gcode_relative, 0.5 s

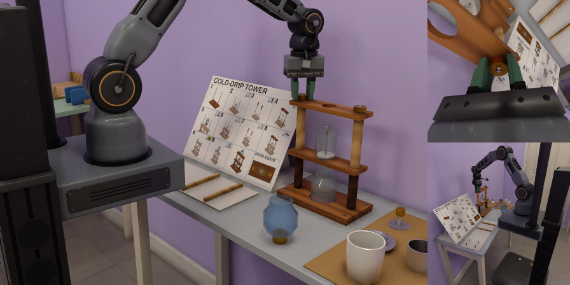R 559 -69 292, 0 0 -100, -88 47 0, 28. Base. Camera -277 -985 588, 49 81 -33, 85 -52 -2

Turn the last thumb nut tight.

G91 G1 X0.8 Y-0.6 Z-0.1 A0.0 B0.1 C-18.1 S0.0
